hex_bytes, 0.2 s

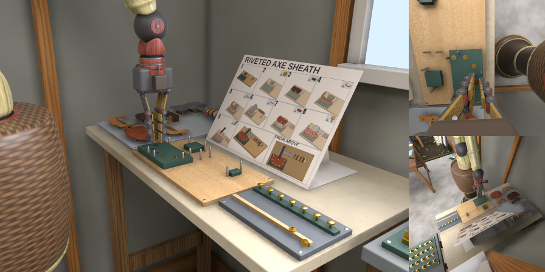R -130 302 917, 0 100 -1, -83 0 -56, 10. Base. Camera 371, 0 32 95, 100 0 0

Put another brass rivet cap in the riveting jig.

7D97F9855800800800F1A800800800
